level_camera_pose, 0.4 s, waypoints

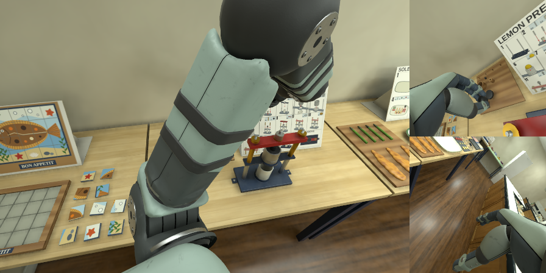R 447 370 -117, 0 100 0, 100 0 0, 81, tips 13 -8 103, 20 86 105, 5 88 106, -9 34 55. L 148 382 452, 0 100 0, 56 0 -83, 7, tips 13 -30 104, 19 -50 105, 5 -50 105, -9 -36 47. Base. Head 65 46. Camera 1553, 0 72 69, 100 0 0
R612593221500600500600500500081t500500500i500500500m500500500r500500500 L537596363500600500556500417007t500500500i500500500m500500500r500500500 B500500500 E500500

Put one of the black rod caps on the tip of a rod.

R612593221500600500600500499081i500502500 L542599351500600499564499423000t500489496i499505498m500506498r500501501 E499500
